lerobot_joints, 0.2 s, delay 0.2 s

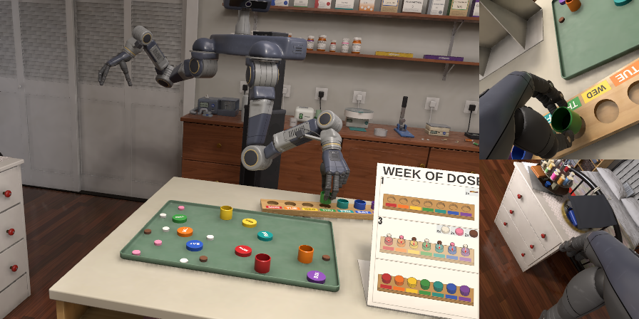R joints 80 78 -53 115 68 -100 36, 420 -370 1101, 0 0 -100, 97 -26 0, 96, tips 15 -12 123, 21 106 124, 4 106 125, -13 107 122, -28 104 102. L joints 68 15 43 110 19 -97 -47, 74 576 864, 0 0 -100, -51 -86 0, 29, tips 15 -25 124, 24 -69 125, 6 -68 125, -10 -42 56, -22 -42 51. Torso joints 576. Base. Camera 1013 1368 1290, -57 -77 -27, -81 58 7
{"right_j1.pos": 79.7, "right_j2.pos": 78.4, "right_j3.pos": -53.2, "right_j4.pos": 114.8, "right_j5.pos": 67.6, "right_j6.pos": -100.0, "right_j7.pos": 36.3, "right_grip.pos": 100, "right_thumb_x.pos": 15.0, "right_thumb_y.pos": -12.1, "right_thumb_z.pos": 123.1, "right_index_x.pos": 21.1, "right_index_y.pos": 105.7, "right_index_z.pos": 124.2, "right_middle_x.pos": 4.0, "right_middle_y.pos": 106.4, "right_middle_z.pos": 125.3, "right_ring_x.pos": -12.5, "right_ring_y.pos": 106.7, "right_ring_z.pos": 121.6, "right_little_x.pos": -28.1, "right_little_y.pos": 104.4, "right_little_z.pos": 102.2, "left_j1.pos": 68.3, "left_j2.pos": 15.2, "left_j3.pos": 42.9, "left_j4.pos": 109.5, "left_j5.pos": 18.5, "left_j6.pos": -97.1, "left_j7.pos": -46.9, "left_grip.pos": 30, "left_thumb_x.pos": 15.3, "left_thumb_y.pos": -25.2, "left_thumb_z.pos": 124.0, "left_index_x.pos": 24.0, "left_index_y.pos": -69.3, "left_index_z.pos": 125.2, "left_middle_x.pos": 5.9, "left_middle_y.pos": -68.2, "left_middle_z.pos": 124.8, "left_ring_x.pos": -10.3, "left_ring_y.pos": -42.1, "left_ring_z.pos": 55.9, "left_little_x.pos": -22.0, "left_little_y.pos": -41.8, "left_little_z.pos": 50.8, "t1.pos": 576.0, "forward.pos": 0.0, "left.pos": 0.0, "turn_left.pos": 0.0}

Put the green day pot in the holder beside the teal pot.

{"right_j1.pos": 79.7, "right_j2.pos": 78.4, "right_j3.pos": -53.2, "right_j4.pos": 114.8, "right_j5.pos": 67.6, "right_j6.pos": -100.0, "right_j7.pos": 36.3, "right_grip.pos": 100, "right_thumb_x.pos": 14.9, "right_thumb_y.pos": -12.0, "right_thumb_z.pos": 123.1, "right_index_x.pos": 21.1, "right_index_y.pos": 105.6, "right_index_z.pos": 124.3, "right_middle_x.pos": 3.9, "right_middle_y.pos": 106.3, "right_middle_z.pos": 125.3, "right_ring_x.pos": -12.6, "right_ring_y.pos": 106.7, "right_ring_z.pos": 121.6, "right_little_x.pos": -28.2, "right_little_y.pos": 104.3, "right_little_z.pos": 102.2, "left_j1.pos": 68.5, "left_j2.pos": 15.0, "left_j3.pos": 43.0, "left_j4.pos": 109.2, "left_j5.pos": 18.7, "left_j6.pos": -96.5, "left_j7.pos": -47.3, "left_grip.pos": 15, "left_thumb_x.pos": 16.4, "left_thumb_y.pos": -41.1, "left_thumb_z.pos": 119.9, "left_index_x.pos": 22.8, "left_index_y.pos": -62.0, "left_index_z.pos": 123.3, "left_middle_x.pos": 5.8, "left_middle_y.pos": -60.9, "left_middle_z.pos": 122.2, "left_ring_x.pos": -10.6, "left_ring_y.pos": -42.3, "left_ring_z.pos": 55.7, "left_little_x.pos": -21.4, "left_little_y.pos": -41.4, "left_little_z.pos": 51.0, "t1.pos": 576.0, "forward.pos": 0.0, "left.pos": 0.0, "turn_left.pos": 0.0}
